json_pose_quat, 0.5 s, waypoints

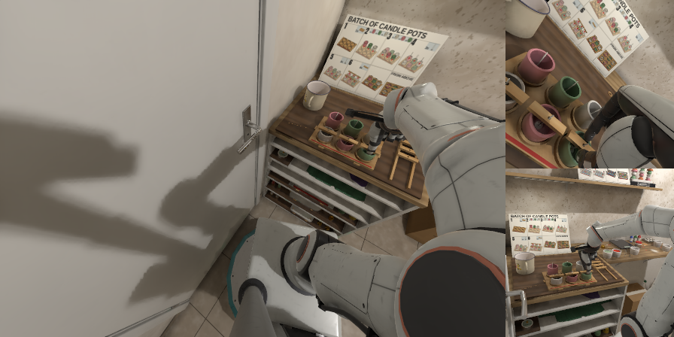R 485 -185 81, -6 -20 -98, 91 -41 2, 6, tips 22 48 176, 22 87 178, 9 63 91, -15 59 82, -31 59 74. Camera 7 170 578, 50 11 -86, 21 -98 0
{"arm": {"position": [0.485, -0.185, 0.081], "rotation": [0.067, 0.835, 0.540, -0.082], "gripper": 0.006, "thumb": [0.022, 0.048, 0.176], "index": [0.022, 0.087, 0.178], "middle": [0.009, 0.063, 0.091], "ring": [-0.015, 0.059, 0.082], "little": [-0.031, 0.059, 0.074]}}

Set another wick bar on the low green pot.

{"arm": {"position": [0.486, -0.196, 0.102], "gripper": 0.016, "thumb": [0.022, 0.041, 0.177], "index": [0.022, 0.091, 0.178], "middle": [0.009, 0.062, 0.093], "ring": [-0.014, 0.058, 0.084], "little": [-0.032, 0.059, 0.075]}}
